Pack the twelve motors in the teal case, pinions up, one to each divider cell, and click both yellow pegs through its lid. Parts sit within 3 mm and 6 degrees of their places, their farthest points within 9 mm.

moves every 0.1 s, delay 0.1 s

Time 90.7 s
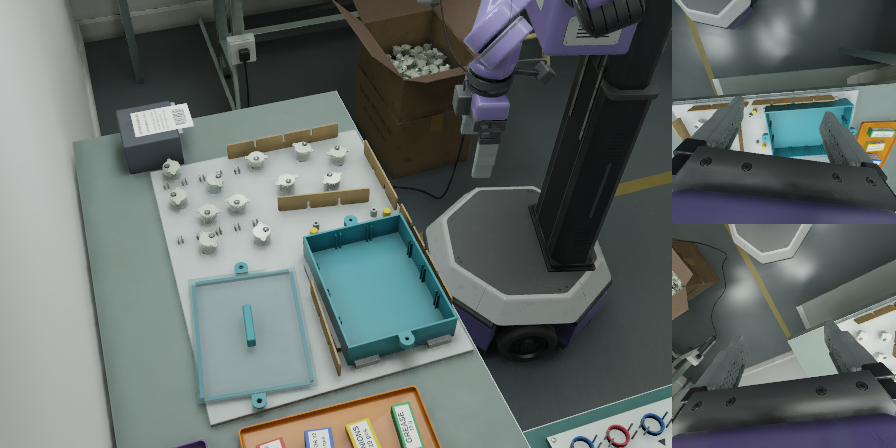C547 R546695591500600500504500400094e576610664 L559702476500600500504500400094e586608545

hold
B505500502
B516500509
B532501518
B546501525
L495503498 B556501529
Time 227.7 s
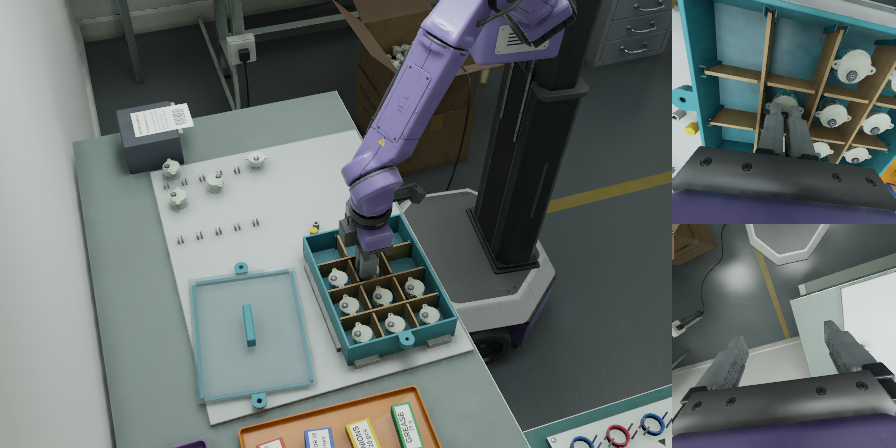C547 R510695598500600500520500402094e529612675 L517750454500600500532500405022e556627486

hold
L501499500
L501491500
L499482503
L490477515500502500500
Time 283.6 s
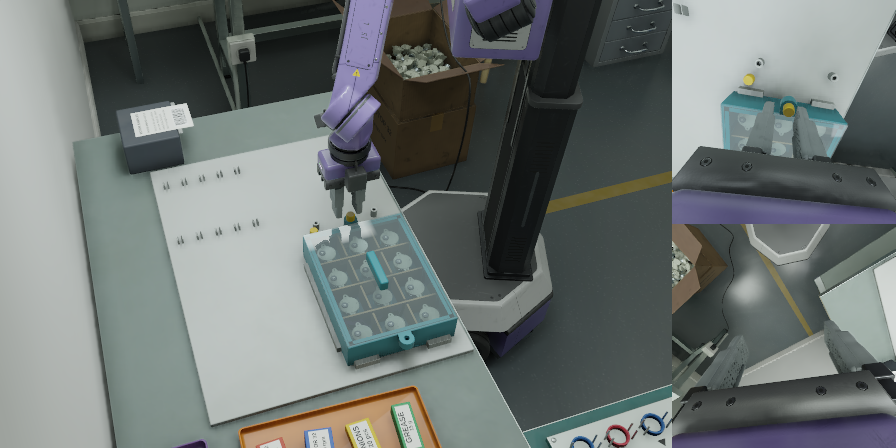C547 R514695620500600500494500400094e552612689 L506738479499600500595501531026e528616524

L463514499
L475518499
L487514499
L494508500500499500500
hold
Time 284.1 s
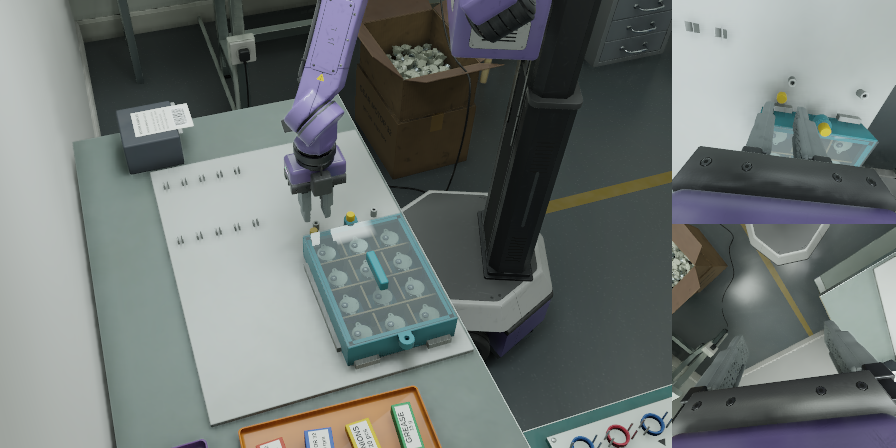C547 R513695620500600500494500400094e552612689 L494742478500600500595500531026e522621523

hold
hold
hold
L500507500
L500514500
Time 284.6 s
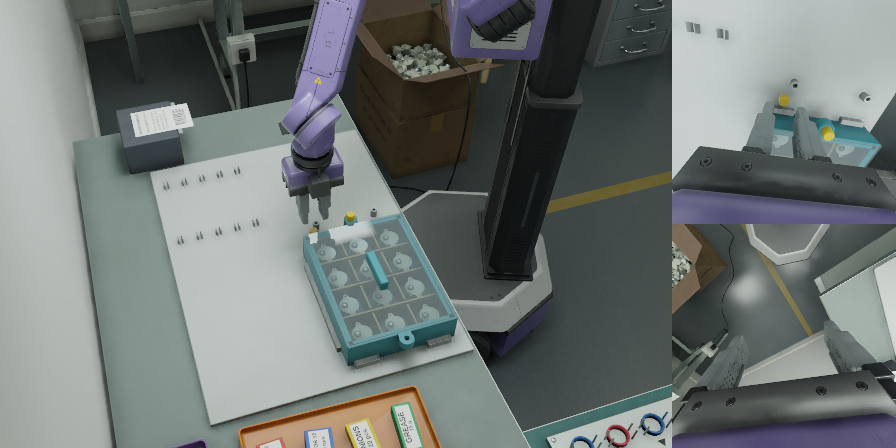C547 R513695620500600500494500400094e552612689 L494743479500600500595500532026e522622523

L500522500
L500524500
L500523500
L500519500
L500514501
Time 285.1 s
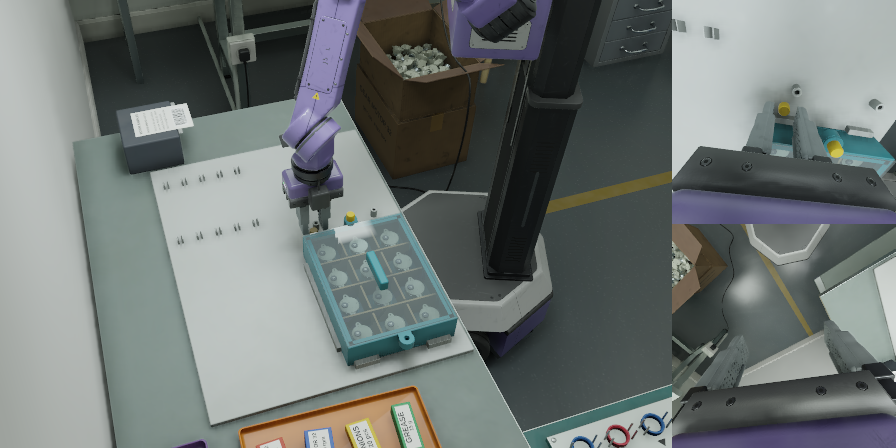C547 R513695620500600500494500400094e552612689 L494751479500600500595500532026e518627519

L500509500
hold
hold
hold
L501500501500501500474
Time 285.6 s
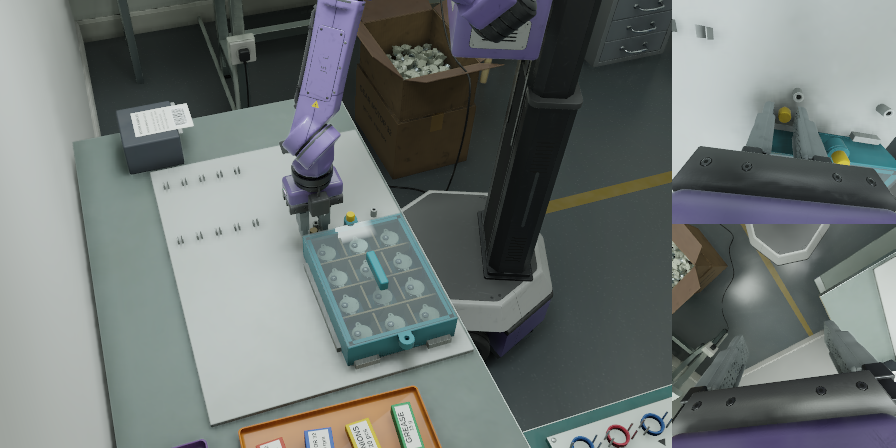C547 R513695620500600500494500400094e552612689 L494753479500600500595500532026e518628518

hold
hold
L500500500
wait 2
L500489500
L500477500
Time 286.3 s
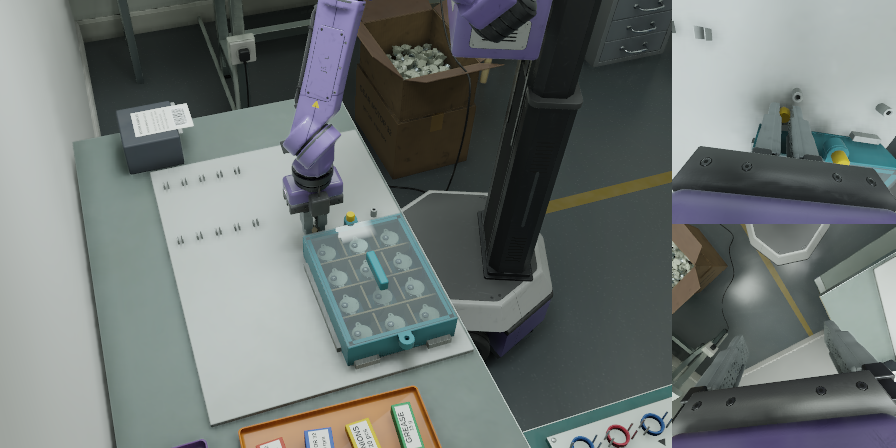C547 R513695620500600500494500400094e552612689 L494753479500600500595500531013e518628518

L500461500
L501451498
L507449489
L515453477
L524466461
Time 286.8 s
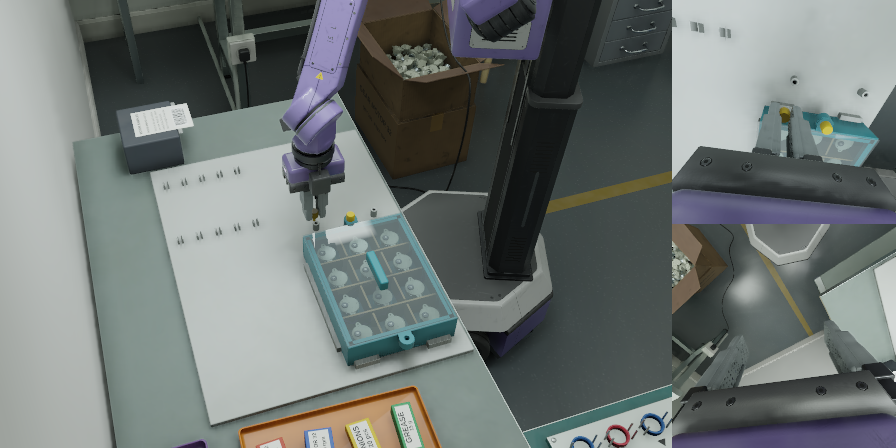C547 R513695620500600500494500400094e551612689 L495737476500600499595500531013e525619524

L531480450
L535491442
L537497439e511506461
L538499438e511509460
L538500437e512512459
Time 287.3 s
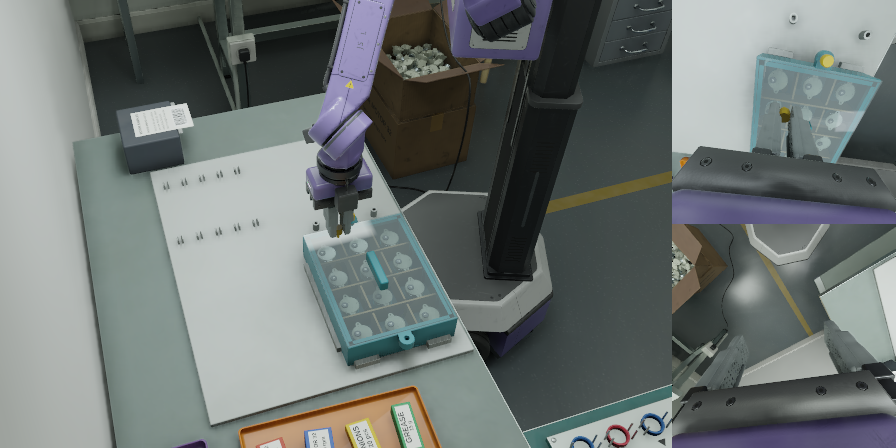C547 R513695620500600500494500400094e552612689 L507732456500600500595500531013e530618511

L539500437e514513459
L538500437e515515458
L539501437e517517459
L538501438e518520459
L537506441e518524459
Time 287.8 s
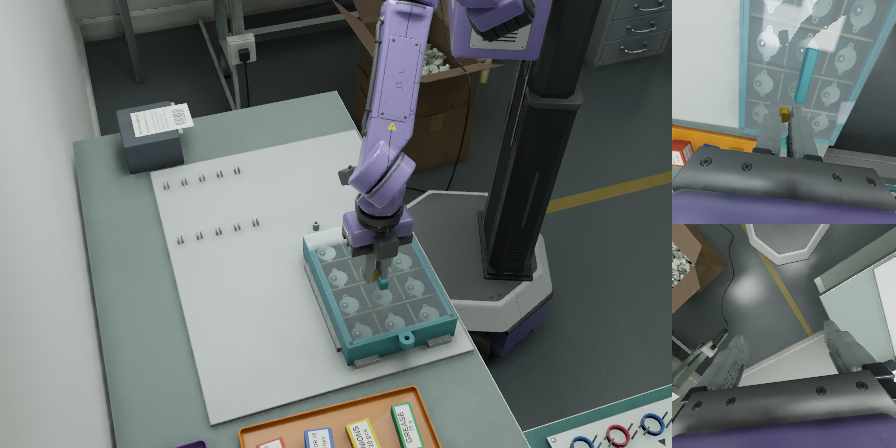C547 R513695620500600500494500400094e552612689 L522732432500600500595500531013e536624495

L534511446e517527461
L526518458e512526468
L517521472
L509517485
hold
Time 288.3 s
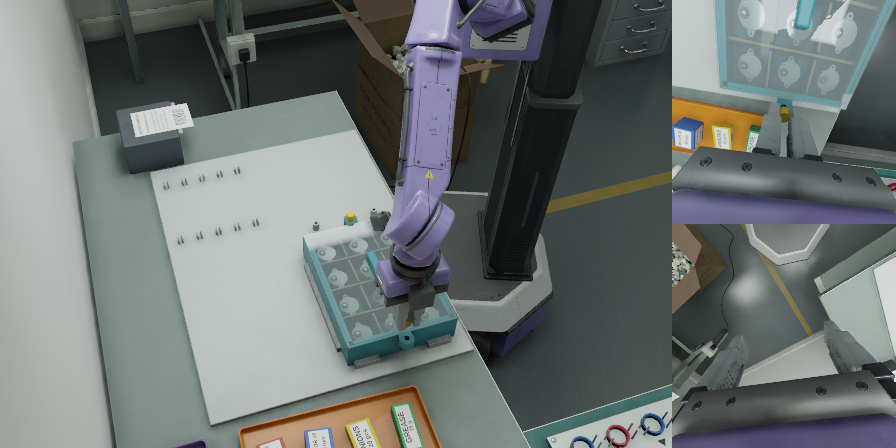C547 R513695619500600500494500400094e552612689 L531737416500600500595500531013e541633483

hold
L500501500
hold
hold
L500502500
L500504500
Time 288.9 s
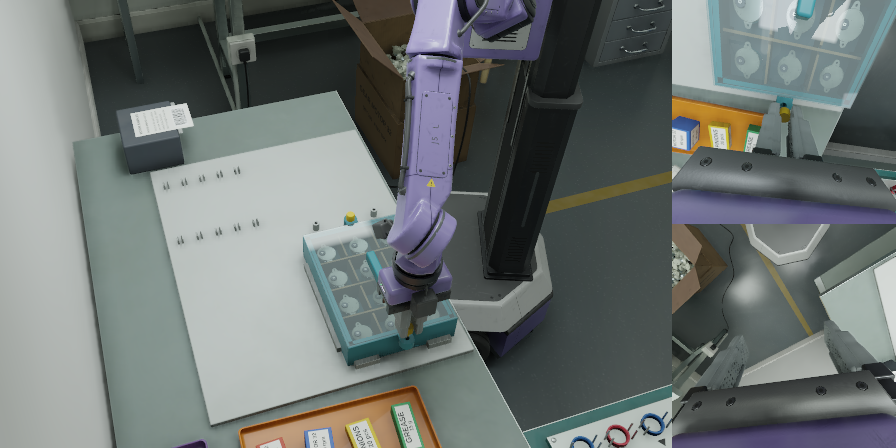C547 R513695620500600500494500400094e552612689 L531739416500600500595500531013e541634483

L500505500
L500506500
L500508500
L500510500
L500511501
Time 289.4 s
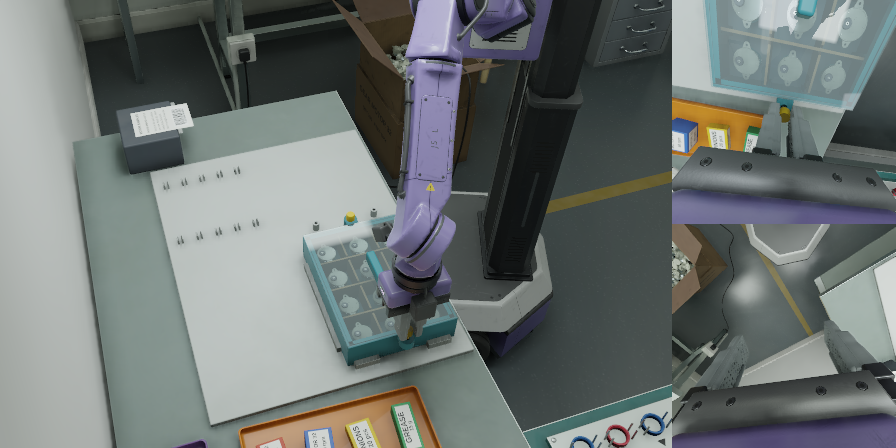C547 R513695620500600500494500400094e552612689 L531741416500600500595500531013e541635482

L500512501
L500514500501499500500
L500514500
hold
L500513500
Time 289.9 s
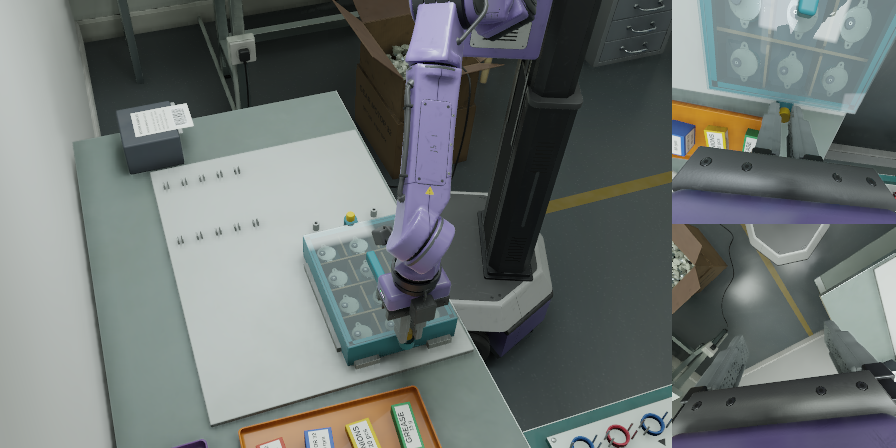C547 R514695620500600500494500400094e552612689 L531742416500600499595500531014e541636481

hold
hold
hold
L500506499
L500501499501500500510
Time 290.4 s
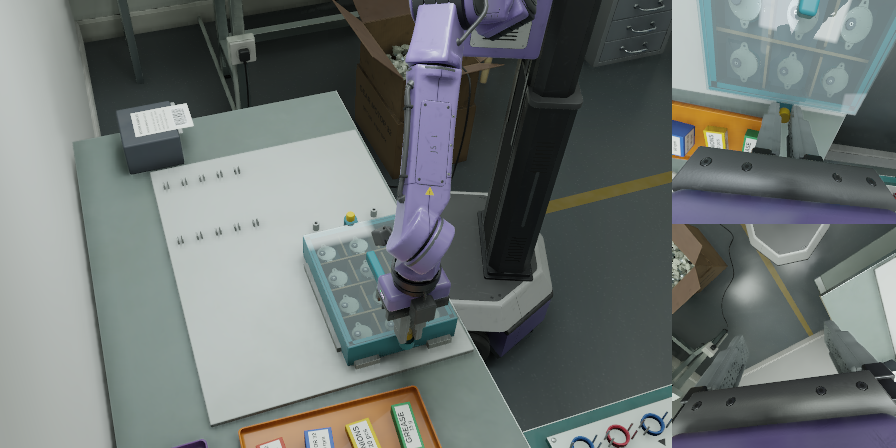C547 R514695621500600500494500400094e552612689 L531742416500600499595500531014e541637481

L500500499501500500507
hold
hold
hold
hold
